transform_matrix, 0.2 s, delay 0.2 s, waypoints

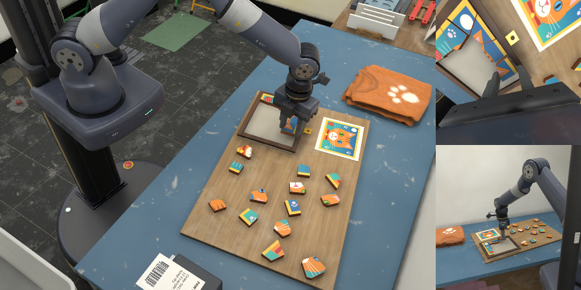R 518 313 56, 1 0 -100, 100 0 1, 40. Base. Camera 844 -360 798, -44 49 -75, 75 67 0
matrix: 0.004 1.000 0.005 0.518 1.000 -0.004 0.004 0.313 0.004 0.005 -1.000 0.056; gripper: 0.040
base: 0.000 0.000 0.000

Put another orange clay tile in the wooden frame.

matrix: 0.007 1.000 0.003 0.517 1.000 -0.007 0.000 0.312 0.000 0.003 -1.000 0.050; gripper: 0.036
